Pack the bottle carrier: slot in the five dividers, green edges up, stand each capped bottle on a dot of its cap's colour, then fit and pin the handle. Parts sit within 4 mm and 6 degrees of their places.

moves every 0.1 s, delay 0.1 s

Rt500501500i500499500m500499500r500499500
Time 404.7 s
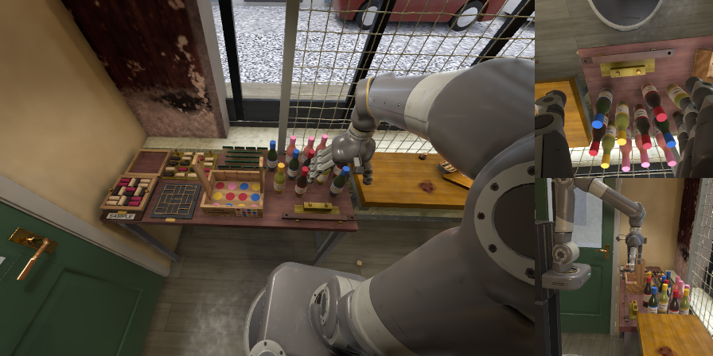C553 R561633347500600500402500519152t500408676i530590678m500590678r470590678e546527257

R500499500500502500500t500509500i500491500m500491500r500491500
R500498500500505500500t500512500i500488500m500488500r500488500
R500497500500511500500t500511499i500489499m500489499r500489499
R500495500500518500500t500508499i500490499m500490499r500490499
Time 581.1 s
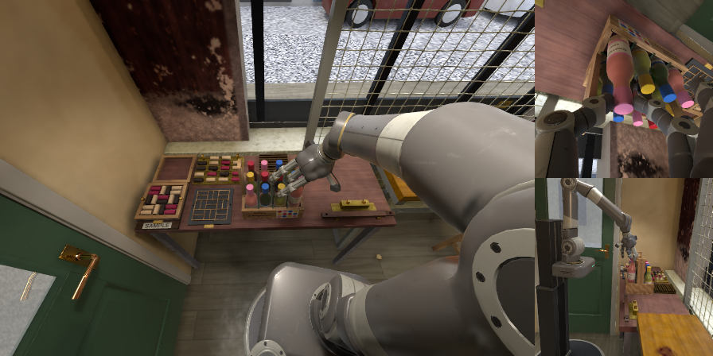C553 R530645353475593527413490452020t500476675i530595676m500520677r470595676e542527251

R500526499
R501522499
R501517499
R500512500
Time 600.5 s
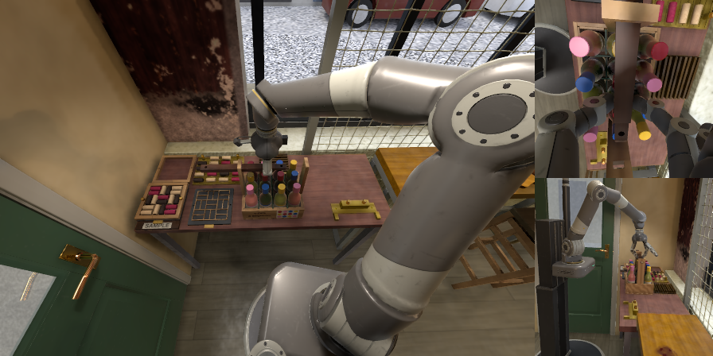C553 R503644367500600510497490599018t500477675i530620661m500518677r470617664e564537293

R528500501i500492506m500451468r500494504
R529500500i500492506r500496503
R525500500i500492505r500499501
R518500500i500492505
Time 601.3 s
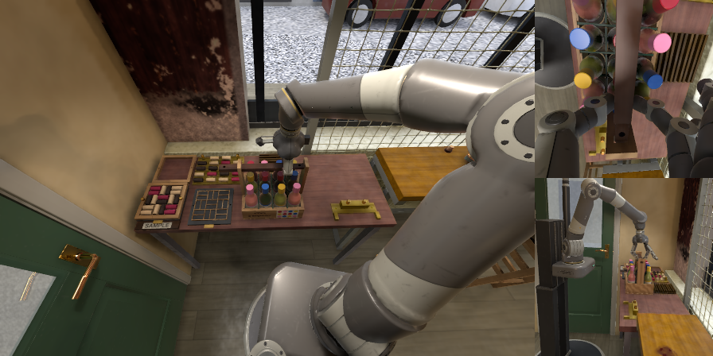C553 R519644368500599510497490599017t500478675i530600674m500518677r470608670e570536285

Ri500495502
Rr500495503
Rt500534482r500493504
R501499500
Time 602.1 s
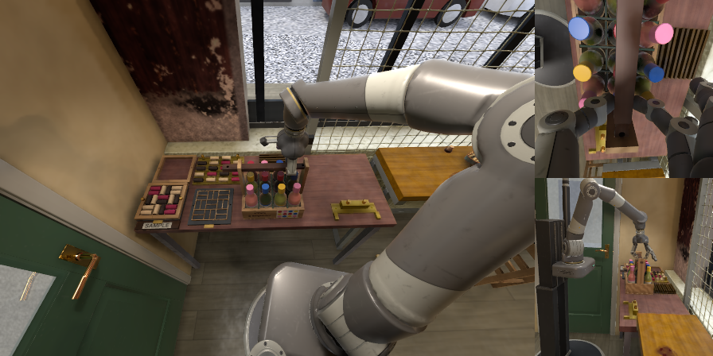C553 R523644368500600510497490599017t500478675i530595676m500518677r470598675e571535284

R513500501r500496501
R511500500
R509499500
R507499500
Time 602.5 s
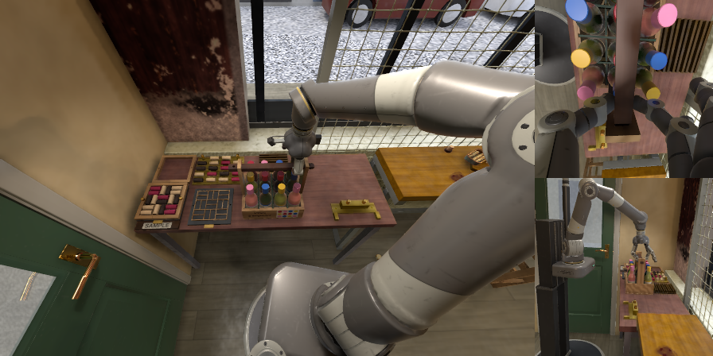C553 R528644368500600510497490599017t500478675i530595676m500519677r470594676e572535282

R504500500
hold
hold
R504500501
R506500501
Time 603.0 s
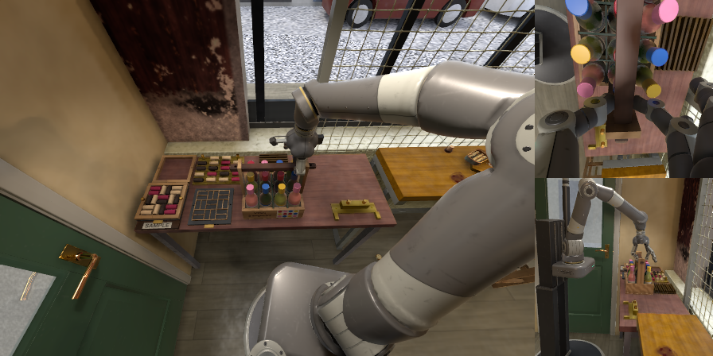C553 R529644368500600510497490599017t500478675i530595676m500519677r470594676e572535282

R507500501
R508500501
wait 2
R506500501t500518493m500472488
R505499500t500499500m500499500
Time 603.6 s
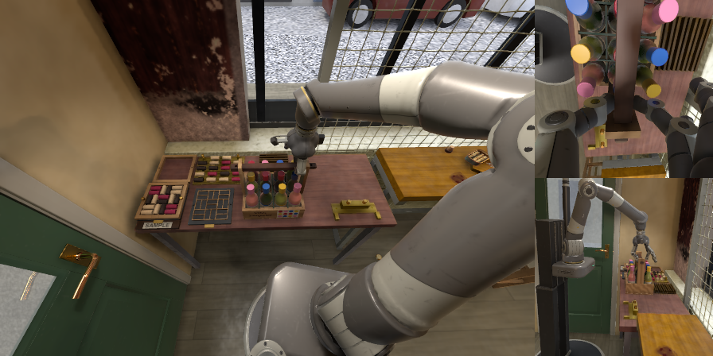C553 R530644368499600510497490599018t500478675i530595676m500519677r470594676e573535281

R505495500t500499500m500501500
R505489500m500499500
R503477500t500500499m500500499e498496490
R503469499t500498499i500502499m500502499r500502499
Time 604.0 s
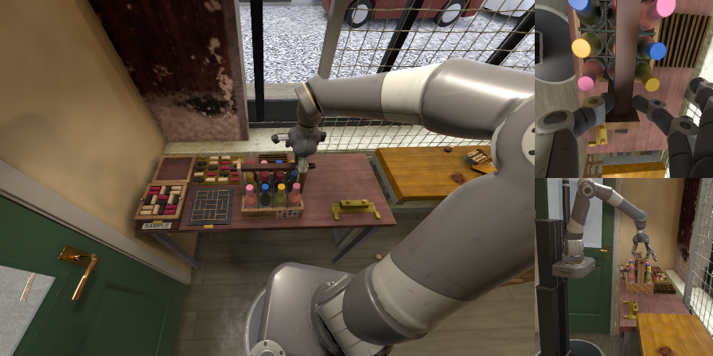C553 R531638368500599510497490599021t500476675i530595676m500520678r470594676e571534278

R512471498t500498500i500512494m500504500r500512494
R523480496t500497501i500520489m500504501r500520489
R534497495i500520488m500503501r500517490
R541513493t500498501i500516489r500514491e516503489
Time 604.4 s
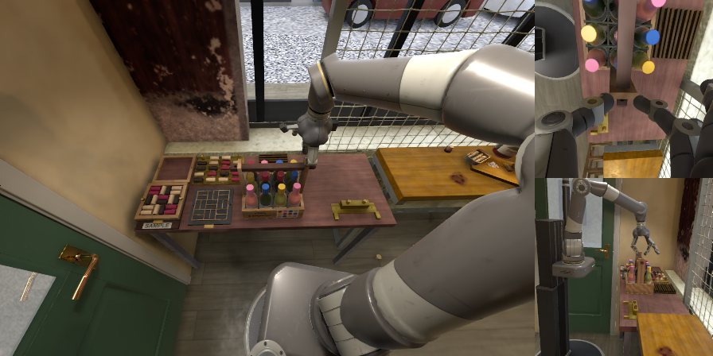C553 R540630367500599510497490599027t500474675i530613666m500524678r470612667e571532270

R543524493i500510492r500511492
R543529493i500506494m500501500r500509493
R542532493i500503497
R541533493i500505496r500503497
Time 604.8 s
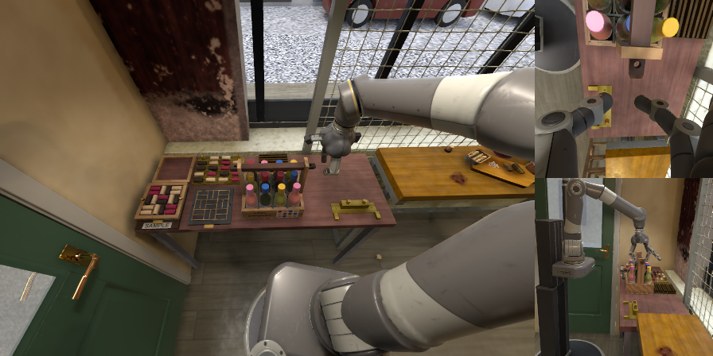C553 R559642363499600510497490599029t500473676i530620661m500525678r470623659e580534268

R540534493
R539534493e524511502
R538535494
R537536495
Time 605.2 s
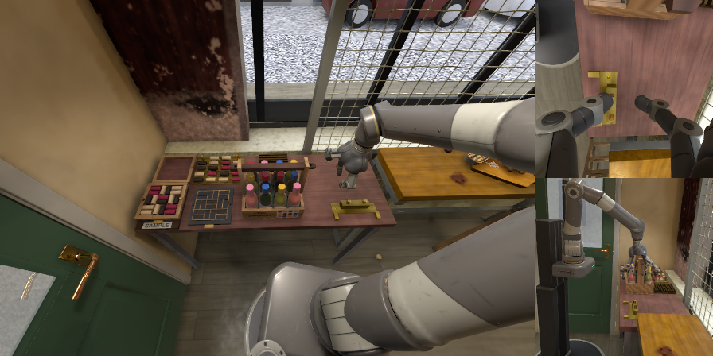C553 R577658360499600510497490599029t500473676i530625657m500525678r470624657e591540269

R534539495
R530541495
R522538496e520516510
R514533497e517515510
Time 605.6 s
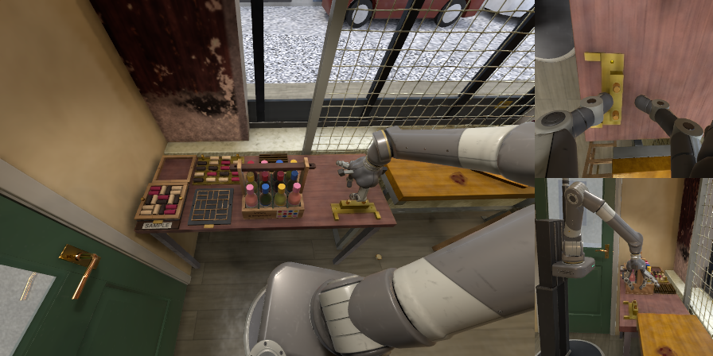C553 R590676358499600510497490600029t500473676i530625657m500525678r470624657e601547274

R507524499
R503514500
R501506500
hold
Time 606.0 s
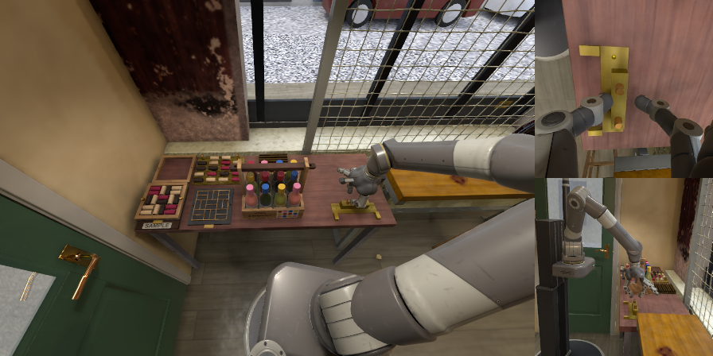C553 R592683358500600510497490599029t500473676i530625657m500525678r470624657e604550277

hold
R500503499
R500508499
R500514500
R499517500t500503500m500496500
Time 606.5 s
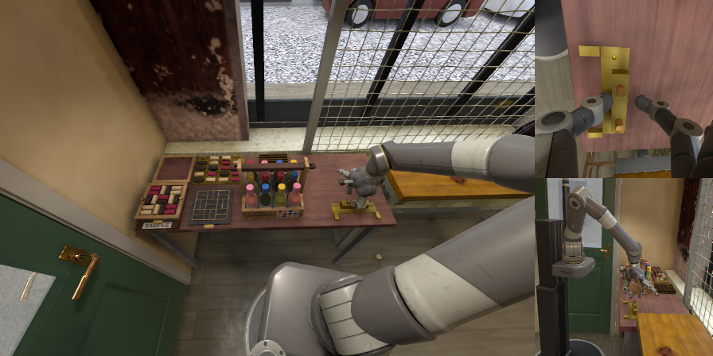C553 R592686358500600510498490599029t500473676i530625657m500525678r470624657e605552279

R499515499t500504500m500495500
R500510499t500504500m500495500
Rt500504500m500495500
Rt500504500m500495500
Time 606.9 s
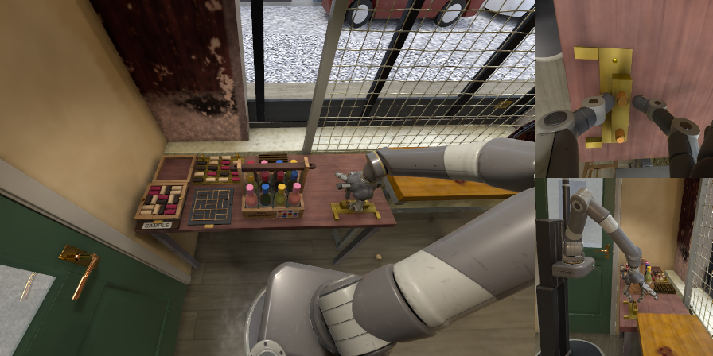C553 R592692358500600510497490599021t500476675i530625657m500521678r470624657e606554281

Rt500504500m500495500
Rt500504500m500495500
R500500500t500499500m500499499
Rt500512495i500497503m500480491r500497503
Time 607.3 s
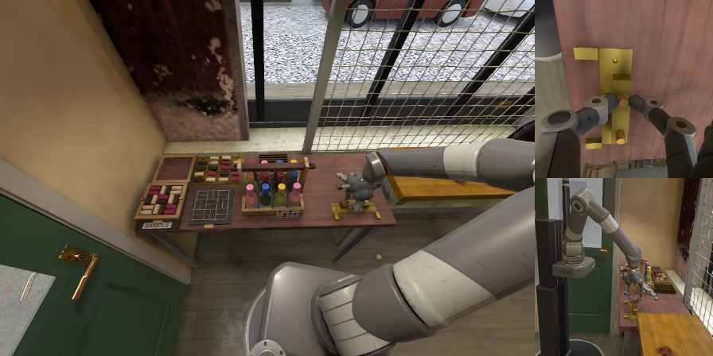C553 R592691358500599510497490599014t500480676i530625657m500517679r470624657e606553281

Rt500525488i500494505m500461478r500494505
R500495500t500535481i500493506m500451466r500493506
R499489500i500492506m500453467r500492506
R499479500i500492506m500452467r500492506
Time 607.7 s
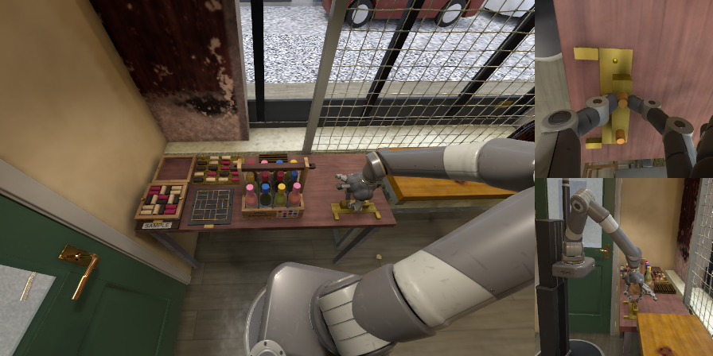C553 R592690357500600510497490599009t500481675i530619662m500514677r470618662e605552280

R497470501i500492506r500492506
R488463503i500492505r500492505e487484483
R478460505i500492505r500492505e483484486
R473459506i500492505r500492505e479483489
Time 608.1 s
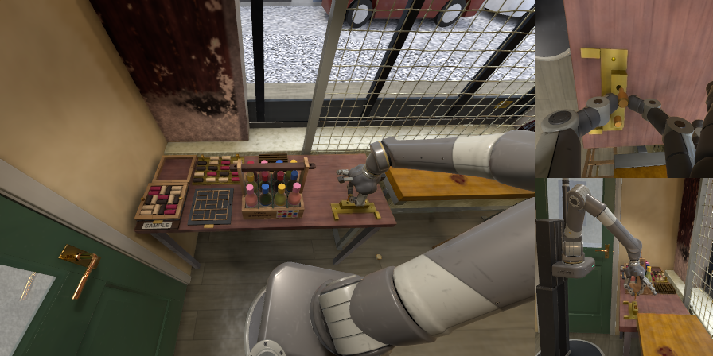C553 R588676358500599510497490599009t500482675i530609669m500514677r470608669e599545274

R471459506i500492505r500492505e478483491
R470460507i500493504r500492504e478485492
R470461507e479487493
R469461507e479488493
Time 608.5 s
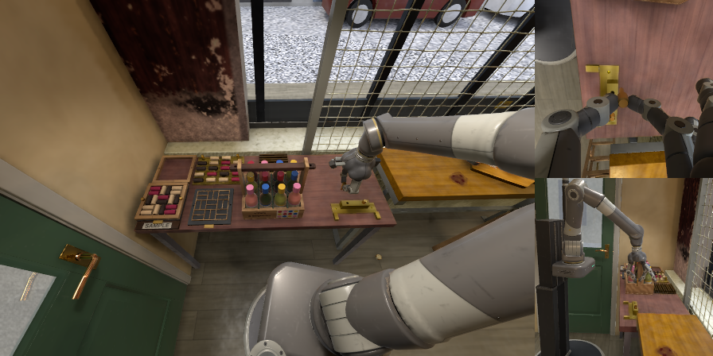C553 R575658361500599510497490599009t500482675i530600674m500514677r470599675e588538270

R469460507i500498501r500497501e480489494
R469460508
R469461508
R468463507
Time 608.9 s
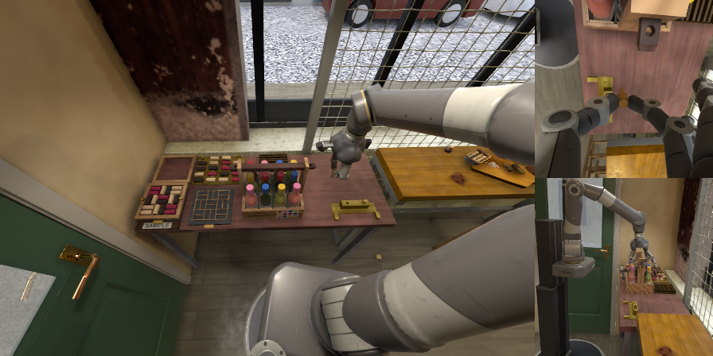C553 R561640364500599510497490599009t500482675i530598675m500514677r470595676e578534267

R468464507
R470470507
R473479506
R480495504
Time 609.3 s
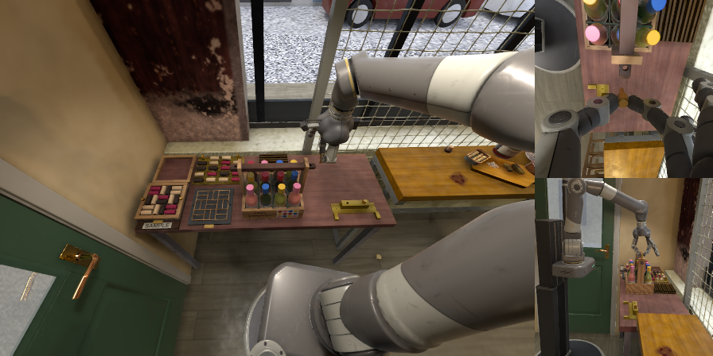C553 R548626367500599510497490599009t500482675i530598675m500514677r470595676e571531268

R487509503
R494514502
R499511501
R500506500e505502501
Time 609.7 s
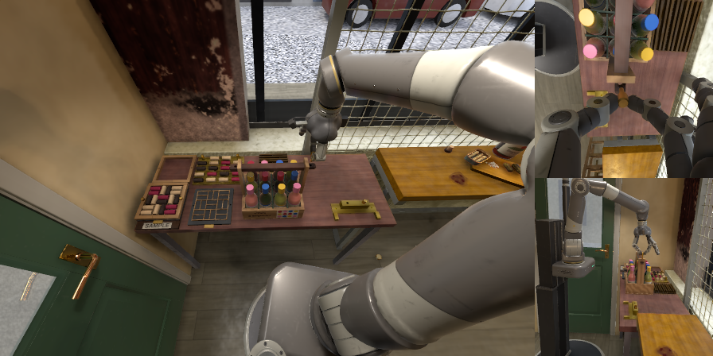C553 R542629368500600510497490600009t500482675i530598675m500514677r470595676e571532271

Re504501500
hold
hold
R500503499
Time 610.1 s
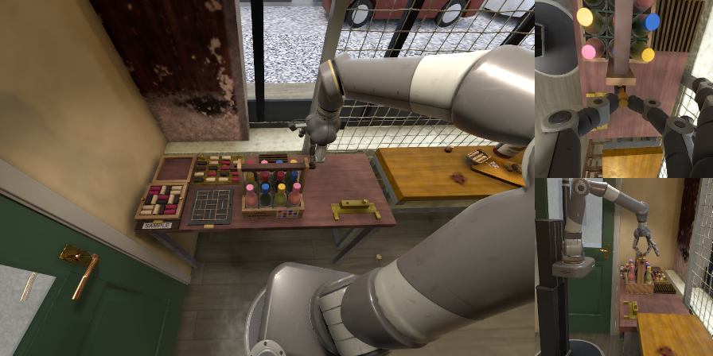C553 R542630369500599510497490599009t500482675i530598675m500514677r470595676e572532272

R501507499
R501507500
R500506501
R500506500
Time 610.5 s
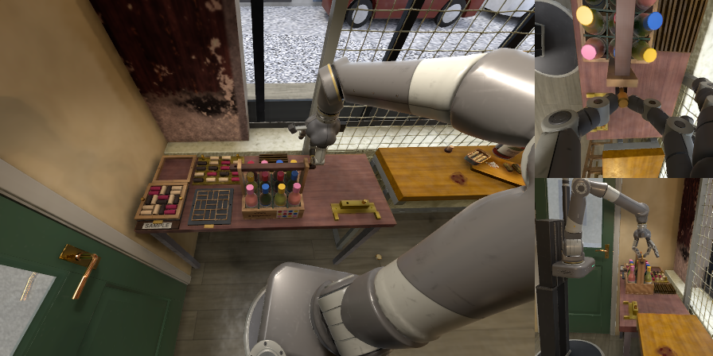C553 R543632368500600510497490599009t500482675i530598675m500514677r470595676e573533273

R500507500
R500508500
R500511500
R500512500
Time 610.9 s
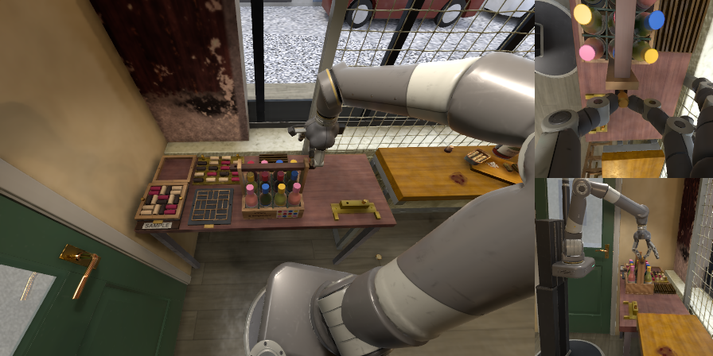C553 R543635369500599510497490599009t500482674i530598675m500514677r470595676e574533274

R500512500
R500512500
R500510500501500500500
R500506500
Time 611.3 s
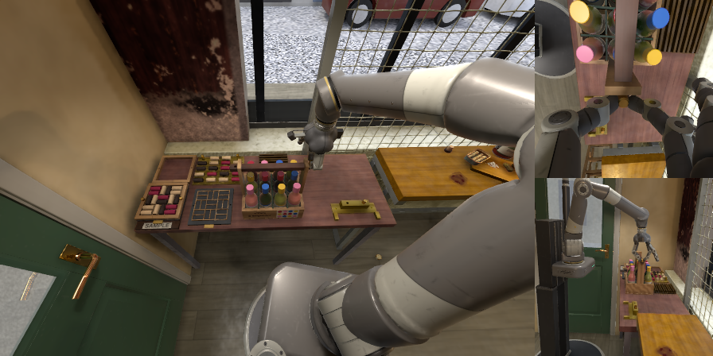C553 R543640369500599510497490599009t500482674i530598675m500514677r470595676e574534276

hold
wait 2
Rt500517493m500473487
R500502500t500499500m500499500
R500497500t500499500m500501500
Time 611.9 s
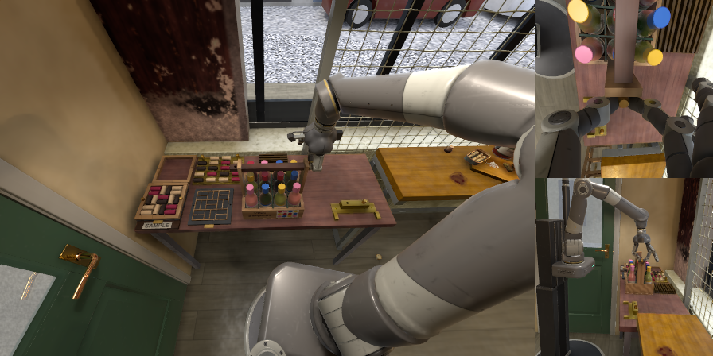C553 R543640369500599511497489599009t500482674i530598675m500515677r470595676e574534276

R501491499t500498500m500502500
R504484499t500497500m500502500
R510483498t500493500i500508496m500508500r500509496e501498491
R522496497t500494501i500515491r500519490
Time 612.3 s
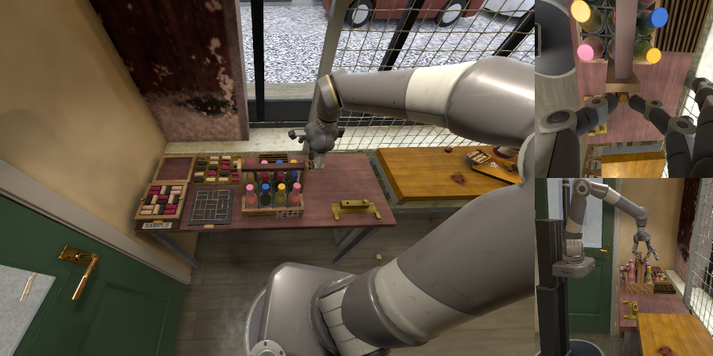C553 R544635368500599511497489599016t500479675i530598675m500518678r470595676e574533272

R533512496i500519487r500520488
R539524494t500498501i500517488m500503500r500516489
R542531493i500512490r500512491
R543534494t500499500i500507494r500508493
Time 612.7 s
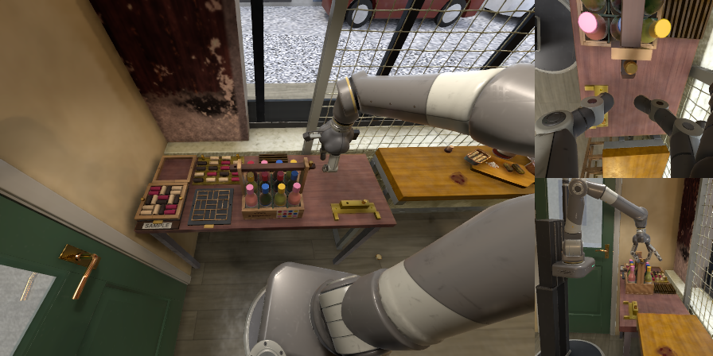C553 R559641366500599511497489599028t500474676i530619662m500525678r470617663e581535270

R543534494t500499500r500505496e525512502
R542534493i500503498r500502498e526513502
R542534493r500504496
R542535494r500503497
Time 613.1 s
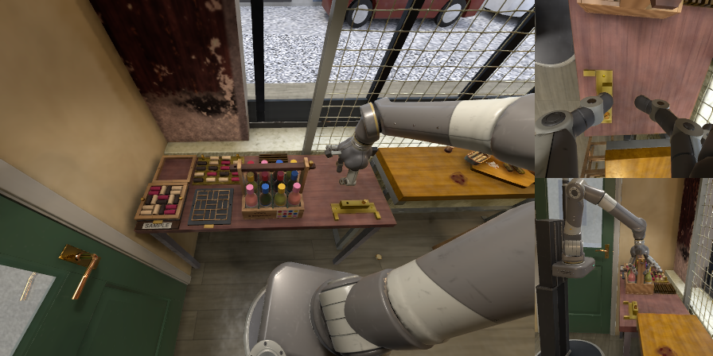C553 R578657363499599510497490599029t500473676i530625657m500525678r470622659e592541271

R542535494r500503497
R541534494r500504496
R541533493e526519502
R537530494
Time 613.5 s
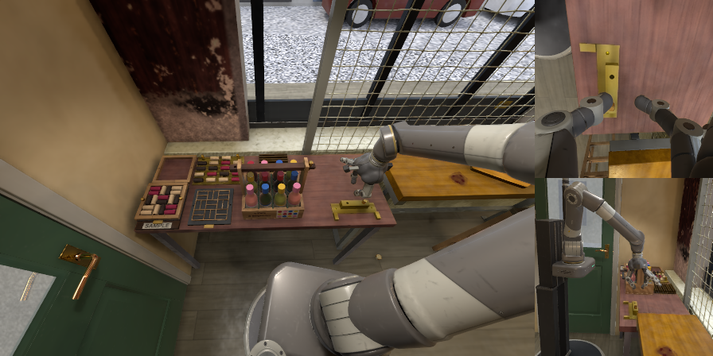C553 R596673360499599510497490599029t500473676i530625657m500525678r470622659e604549272

R531526495
R521518497
R512510498500500499500
R506503500
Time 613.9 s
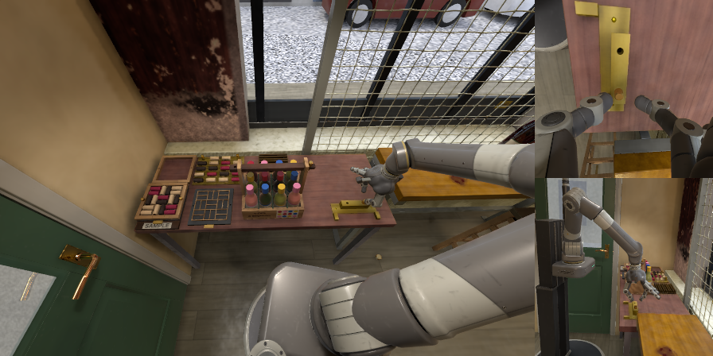C553 R608683358499599511497489599029t500473676i530625657m500525678r470622659e610554273

R502501500
hold
hold
hold
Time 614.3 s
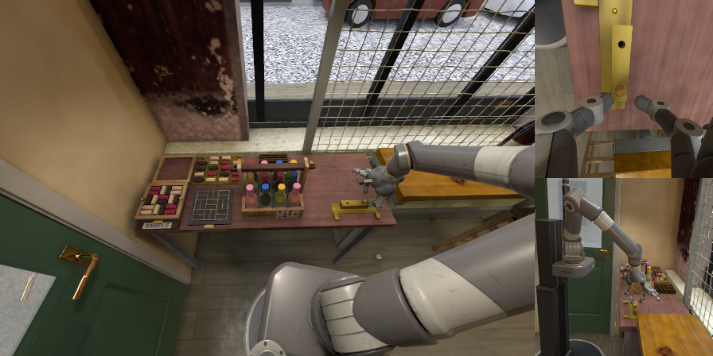C553 R609684358500599511497489599029t500473676i530625657m500525678r470622659e610554273

hold
R499499500
hold
R499500500
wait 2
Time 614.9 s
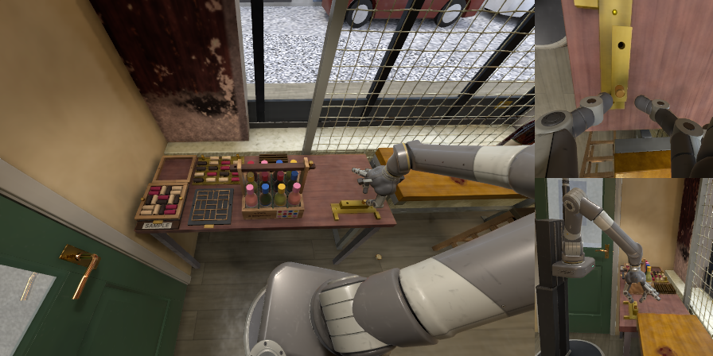C553 R609684358500599511497489599029t500473676i530625657m500525678r470622659e610554273

hold
R500503500
R500508500
R500514500
R500517499t500504500m500497500r500503497
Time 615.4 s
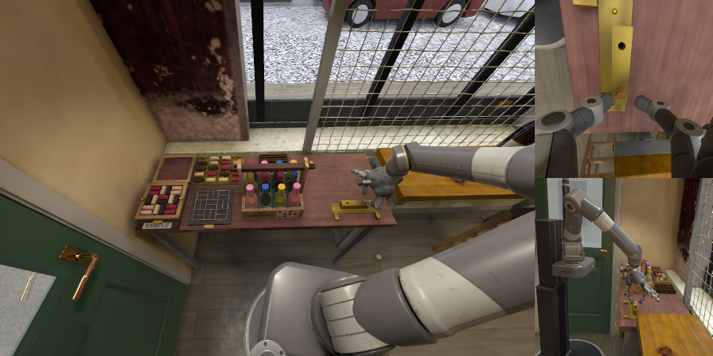C553 R609687358500599510497490599029t500473676i530625657m500525678r470622659e611555275

R500515499m500496500
R499510499t500504500m500496500
Rt500504500m500496500r500503497
Rt500504500m500496500
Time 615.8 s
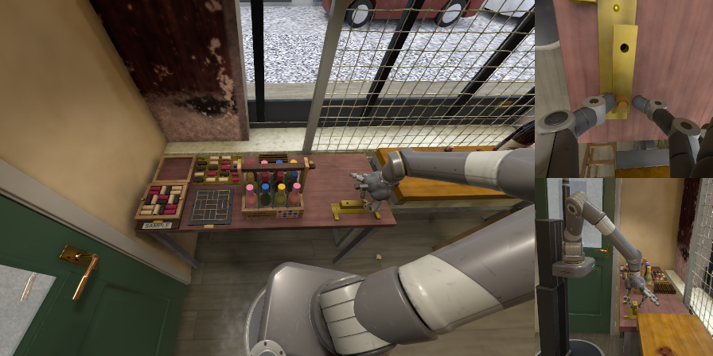C553 R609692358500599511497489599021t500477676i530625657m500521678r470621660e612557277

Rt500504500m500496500
R500500500t500504500m500496500
Rt500504500m500496500
Rt500499500m500496500
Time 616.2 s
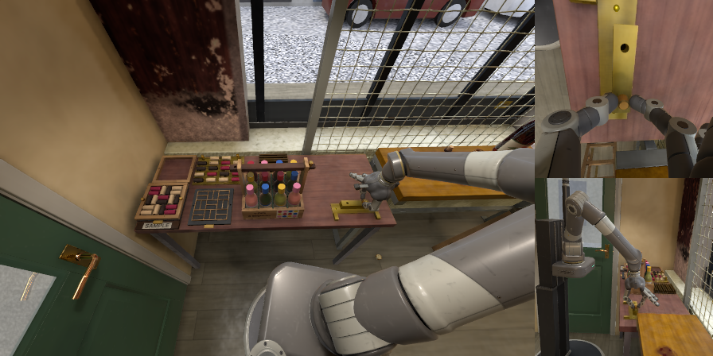C553 R609692358500599511497489599013t500480676i530625657m500517678r470620661e612557277

R500499500t500507497i500499501m500489495r500503497
R500495500t500521490i500496504m500469484r500500499
R500489500t500533482i500492507m500455470r500497503e499497493
R500477500t500535481i500491507m500453468r500495504e496493488
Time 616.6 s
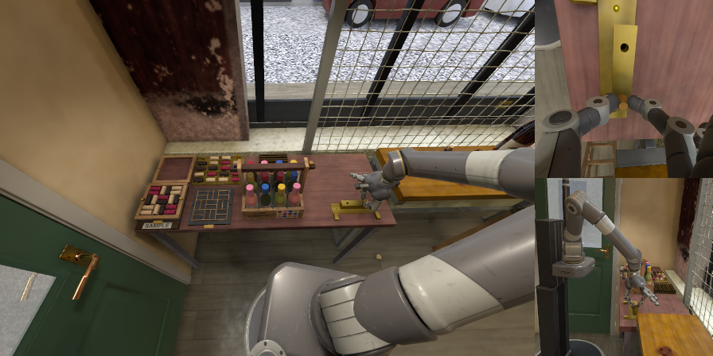C553 R609689358500599511497489599009t500482675i530621660m500514677r470617664e611556275

R499466500i500492507m500452467r500494504
R496457499i500492506r500494504
R493452498i500492505r500493504
R487451497i500492505r500492505
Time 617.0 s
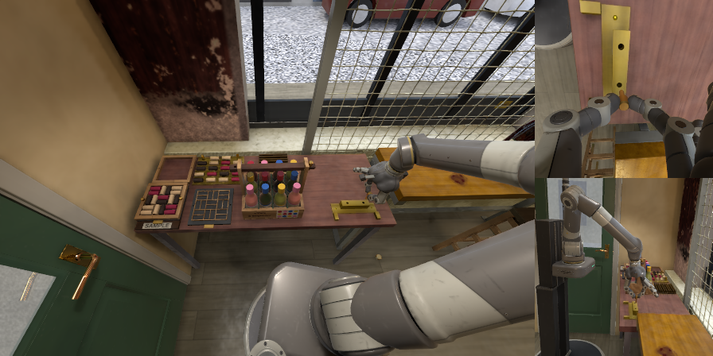C553 R607671357500599511497489599008t500483674i530610668m500515677r470610669e604547267

R481452496i500494504r500492505e475480481
R473456494i500493504r500492504
R467461492
R460468492i500497501r500496502
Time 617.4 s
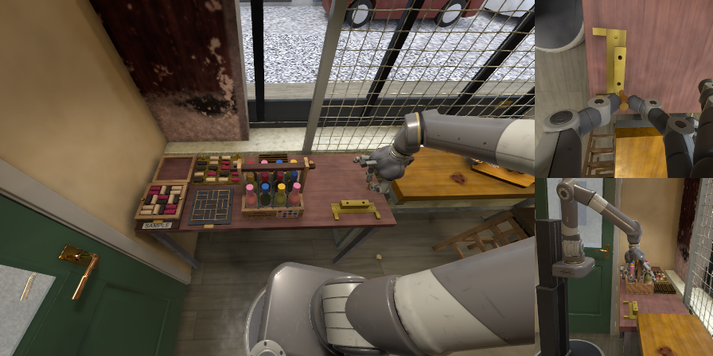C553 R596651355501599511497489599008t500483674i530602674m500515677r470599674e590538259

R456473493i500497501r500495502e469485488
R453479493i500497501
R451483493i500495502
R449485494
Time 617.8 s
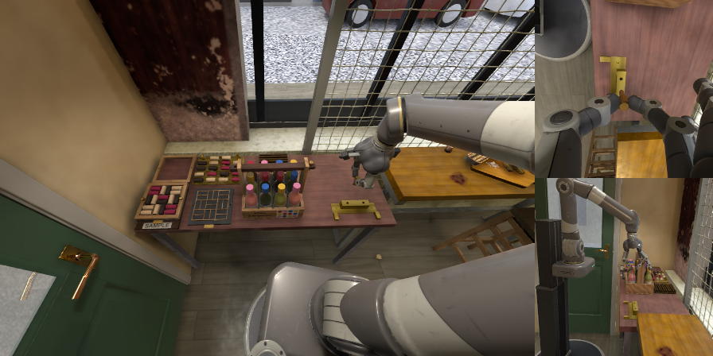C553 R575641352501599511497489599008t500483674i530598675m500515677r470595676e576531254

R449486496
R450486497e505502499
R450486498e506502503
R450486500e494498506
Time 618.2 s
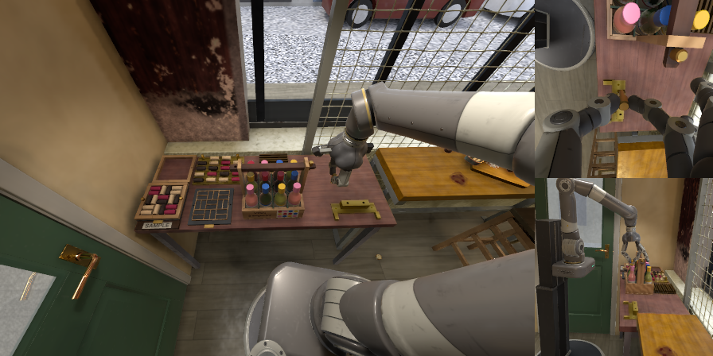C553 R553635351501599511497489599008t500483674i530596676m500515677r470595676e574531253

R448486502e485496508
R448486503e480495510
R450485504e476495510
R451486505e471495510
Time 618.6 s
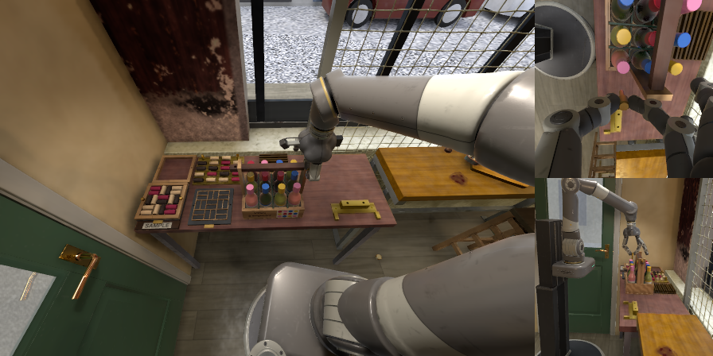C553 R530628352501599511497489599008t500483674i530596676m500515677r470595676e565529257

R450486506e466495509
R450486508
R450486510
R451486511
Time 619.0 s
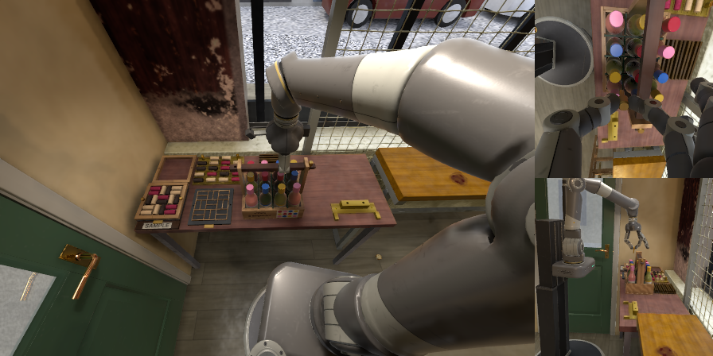C553 R508622355501599510497490599008t500483674i530596676m500515677r470595676e546527261

R451487512
R451489513e447507506
R451492515e452510510
R454500516e456513513
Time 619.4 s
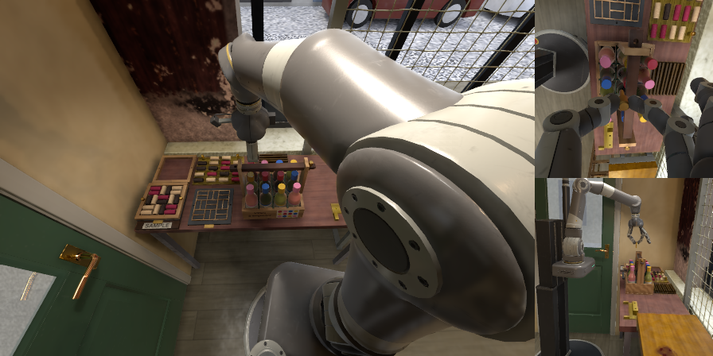C553 R486617361501599510497490599008t500483674i530596676m500515677r470595676e522530265

R458508515e465513516
R470519511e485508518
R485526507e503503518
R496521503e508500512
